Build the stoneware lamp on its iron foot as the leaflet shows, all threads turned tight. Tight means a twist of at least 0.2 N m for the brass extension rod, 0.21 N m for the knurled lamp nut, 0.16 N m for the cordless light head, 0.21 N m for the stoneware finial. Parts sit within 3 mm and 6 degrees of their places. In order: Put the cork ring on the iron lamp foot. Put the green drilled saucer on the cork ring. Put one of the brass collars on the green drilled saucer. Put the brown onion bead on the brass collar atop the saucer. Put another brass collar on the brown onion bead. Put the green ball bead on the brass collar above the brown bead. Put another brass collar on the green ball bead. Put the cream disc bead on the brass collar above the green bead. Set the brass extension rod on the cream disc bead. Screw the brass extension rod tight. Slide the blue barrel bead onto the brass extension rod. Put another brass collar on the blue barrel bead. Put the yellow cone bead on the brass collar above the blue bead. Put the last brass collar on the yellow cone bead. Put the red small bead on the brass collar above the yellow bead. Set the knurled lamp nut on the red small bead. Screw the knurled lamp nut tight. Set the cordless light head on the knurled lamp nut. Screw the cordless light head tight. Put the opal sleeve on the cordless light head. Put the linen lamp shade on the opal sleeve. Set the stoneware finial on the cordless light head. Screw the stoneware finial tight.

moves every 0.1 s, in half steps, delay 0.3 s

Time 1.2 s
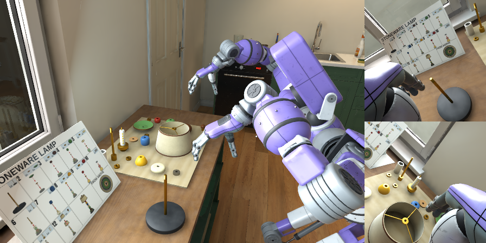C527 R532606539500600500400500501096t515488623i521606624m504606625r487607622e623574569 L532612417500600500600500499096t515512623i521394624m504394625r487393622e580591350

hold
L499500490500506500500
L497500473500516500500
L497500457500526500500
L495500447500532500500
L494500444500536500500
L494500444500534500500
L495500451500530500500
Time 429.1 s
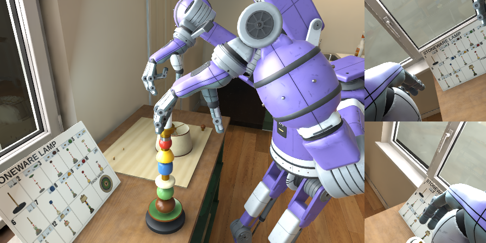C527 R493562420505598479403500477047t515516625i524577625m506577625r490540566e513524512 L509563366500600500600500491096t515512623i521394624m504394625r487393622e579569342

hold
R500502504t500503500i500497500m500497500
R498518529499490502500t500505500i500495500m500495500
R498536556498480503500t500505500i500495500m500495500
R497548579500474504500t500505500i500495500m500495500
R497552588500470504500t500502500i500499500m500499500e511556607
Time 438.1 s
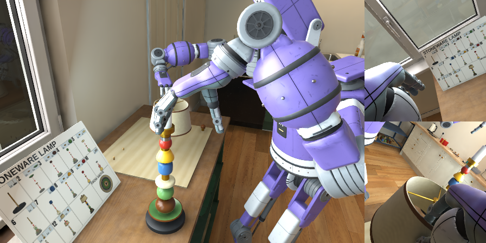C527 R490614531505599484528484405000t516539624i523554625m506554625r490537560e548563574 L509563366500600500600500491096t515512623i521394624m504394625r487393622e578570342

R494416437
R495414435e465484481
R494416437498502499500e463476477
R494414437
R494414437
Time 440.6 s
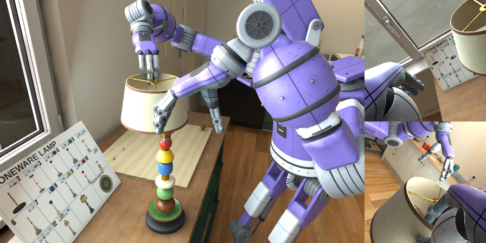C527 R483563438505598483524483404000t516539624i523554625m506553625r490537560e508545526 L509563366500600500600500491096t515512623i521394624m504394625r487393622e578570342

hold
R522502505e508494518
R542504512498500499500
R537508511
R520514504
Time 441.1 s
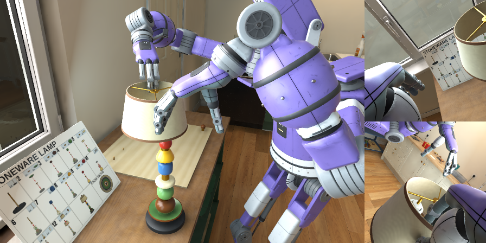C527 R483567438505598483523482404000t516539624i523554625m506553625r490537560e508548528 L509563366500600500600500491096t515512623i521394624m504394625r487393622e578570342

R507516499
R500520500
R500522500
R502520501498500499500
R500512500
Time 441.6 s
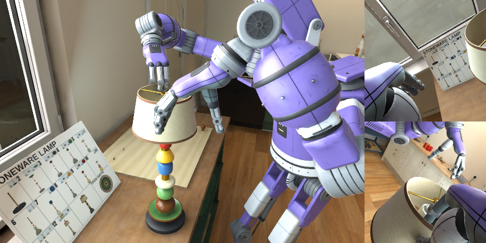C527 R490570439505598482523482404000t516539624i523554625m506553625r490537560e510549533 L509563366500600500600500491096t515512623i521394624m504394625r487393622e578570342

R500504500
R500500500
hold
Rt501513495i499494497m500493496
Rt500504499i500498499m500497499
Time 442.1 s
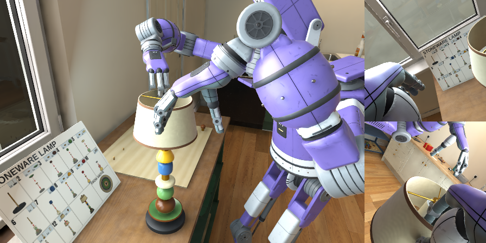C527 R490574439505598482523481405000t516539624i523554625m506553625r490537560e510551534 L509563366500600500600500491096t515512623i521394624m504394625r487393622e578570342

Rt500499500i500501500m500501500
Rt500499500
Rt500498500i500502500m500502500
Rt500498500i500502500m500502500
Rt500494500i500506500m500507500r500501501
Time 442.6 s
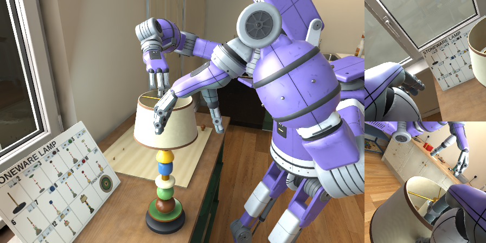C527 R490574439505598482523481405002t516538624i524555625m506555626r490537560e510551534 L509563366500600500600500491096t515512623i521394624m504394625r487393622e578570342

Rt500489500i500511500m500512499r500502503
Rt500485500i500516500m500516499r500502504
Rm500512500r500502504
Ri500507500
hold
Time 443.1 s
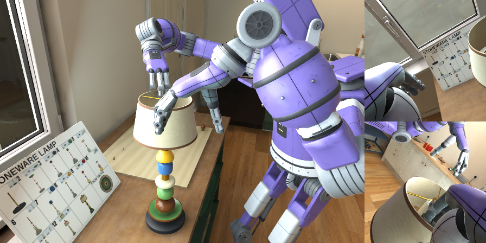C527 R490574439505598482523481405021t516529624i524564625m506565625r490538562e510551534 L509563366500600500600500491096t515512623i521394624m504394625r487393622e578570342

hold
Rt500499500
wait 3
R500498500
R500494500
R500468500
R500440500e501466487
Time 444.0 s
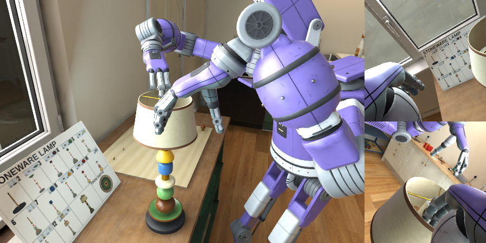C527 R490574440505598482523481405039t515520624i524574625m506574625r490540565e510551534 L509563366500600500600500491096t515512623i521394624m504394625r487393622e578570342

R500414500
R503408506
R514456537503502499500
R524512568504504500500
R528548586
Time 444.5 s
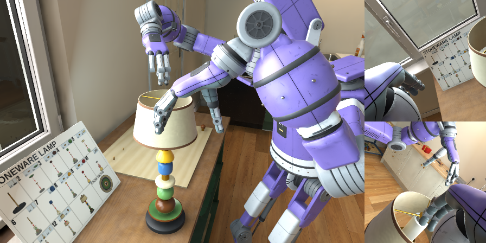C527 R490559440505598482523481405040t515520624i524574625m506574625r490540565e510545532 L509563366500600500600500491096t515512623i521394624m504394625r487393622e578569342

R528560586502502501500e547532588
R528564585504504500500
R529564583504504500500
R529564583503504499500
R528564585503504499500
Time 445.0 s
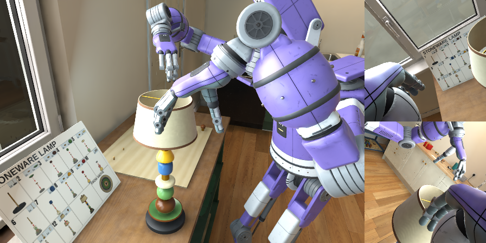C527 R496566460504599484520484403040t515520624i524574625m506574625r490540565e518548547 L509563366500600500600500491096t515512623i521394624m504394625r487393622e578569342

R528564585504502500500
R528564585505502498500
R529564583505504498500
R530564585504504500500
R530564585504504500500
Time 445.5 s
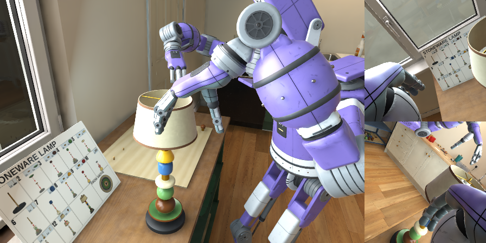C527 R504584483503599487517486402040t515520624i524574625m506574625r490540565e536558567 L509563366500600500600500491096t515512623i521394624m504394625r487393622e578569342

R528564585503504499500e585514529
R528564585503504499500e584514522
R528564585504504500500e576510515
R528562582
R527564584504504500500
